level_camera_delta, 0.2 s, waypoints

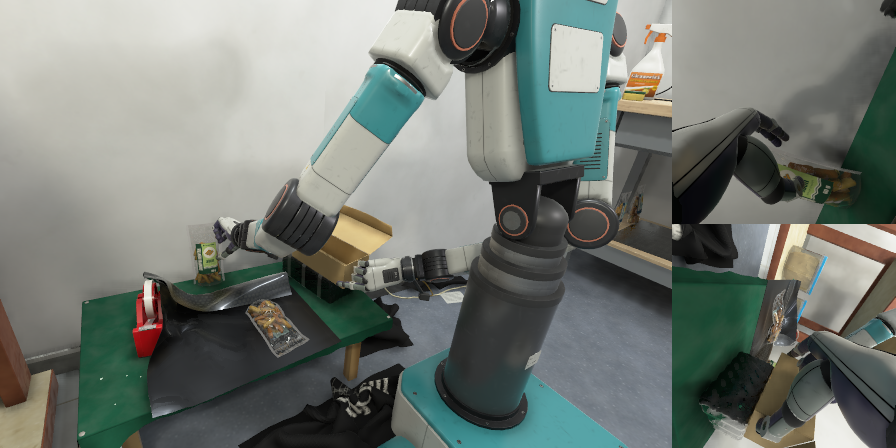R 81 525 810, -65 34 68, -72 0 -69, 58, tips 15 -6 122, 16 101 119, 7 33 70, -8 28 65, -16 31 56. L -299 507 901, -66 73 18, 17 38 -91, 55, tips 15 -13 122, 24 -82 123, 7 -83 123, -8 -31 79, -18 -32 70. Camera 622, 3 42 91, 100 -6 0

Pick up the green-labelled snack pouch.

R500500500500500500485t500514502i500491503m500500500r500500498l501500501 L506496486497498499501t500500500i500500500m500500500r500500500l501499500
